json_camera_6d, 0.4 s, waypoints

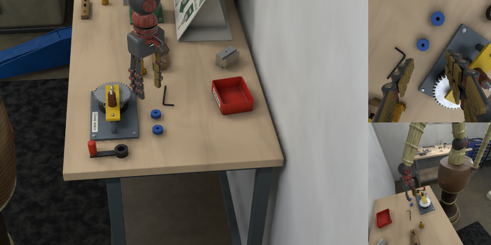R -102 -105 1727, 0 75 66, -78 41 -47, 54. Camera 1181, 1 -75 -66
{"arm": {"position": [-0.102, -0.105, 1.727], "rotation": [0.629, 0.516, -0.582, -0.778, 0.413, -0.474], "gripper": 0.054}}

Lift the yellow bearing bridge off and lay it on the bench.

{"arm": {"position": [-0.181, -0.135, 1.686], "rotation": [0.224, 0.644, -0.731, -0.975, 0.136, -0.178], "gripper": 0.054}}
